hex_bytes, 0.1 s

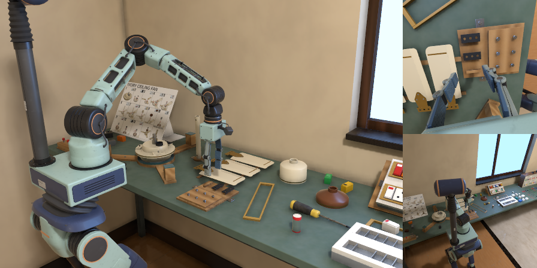R 27 602 1408, -2 100 1, -55 0 -84, 65. Base. Camera 689, -1 31 95, 100 3 0

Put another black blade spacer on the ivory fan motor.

86782B850806811888881800800800
